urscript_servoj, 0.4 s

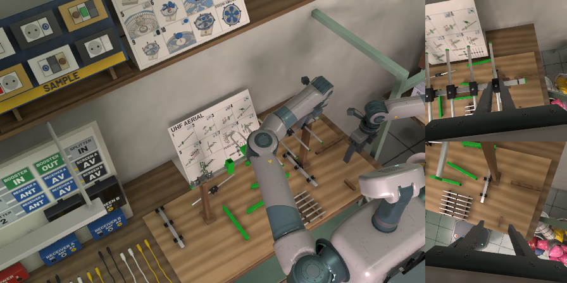R joints 109 73 -111 135 -89 76 55, 438 -332 219, 9 12 -99, 13 -99 -11, 70. L joints 100 -14 -89 66 84 -90 80, 634 -222 306, 26 0 -96, 0 -100 0, 19. Torso joints 753. Base. Camera -243 660 1666, 57 -30 -77, -53 -85 -6
servoj([1.9075, 1.2655, -1.9353, 2.3596, -1.5548, 1.3234, 0.9524]) # right
rq_move(116) # right
servoj([1.7401, -0.2363, -1.5542, 1.1585, 1.4654, -1.5626, 1.3921]) # left
rq_move(217) # left
set_torso([0.753])
set_base([0.000, 0.000, 0.0000])

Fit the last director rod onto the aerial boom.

servoj([1.7899, 1.3353, -1.9173, 2.4053, -1.6489, 1.0161, 0.7152]) # right
servoj([1.7437, -0.2352, -1.5544, 1.1666, 1.4630, -1.5685, 1.3979]) # left
rq_move(187) # left
set_base([0.000, 0.000, -0.0005])
